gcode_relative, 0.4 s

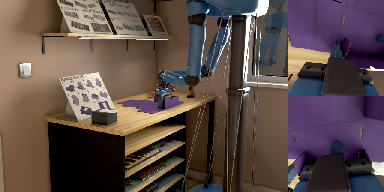R 502 -90 15, -1 17 -98, 9 -98 -17, 0. L 431 71 38, 15 -9 -99, 8 -99 10, 0. Base. Camera -870 2057 493, 58 -80 -16, -81 -59 1

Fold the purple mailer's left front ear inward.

T1 G91 G1 X0.0 Y0.0 Z0.0 A0.0 B0.0 C0.0 S0.9
T2 G91 G1 X-5.8 Y-37.0 Z-3.0 A-3.7 B-0.2 C-0.1 S0.0
